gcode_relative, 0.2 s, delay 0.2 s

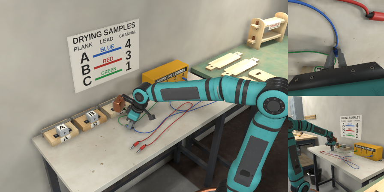R 508 305 20, 24 22 -95, -68 74 0, 12. Camera -491 761 919, 74 -39 -55, -47 -88 1

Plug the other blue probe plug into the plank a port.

G91 G1 X-5.5 Y35.8 Z14.2 A0.0 B0.0 C-4.2 S0.0
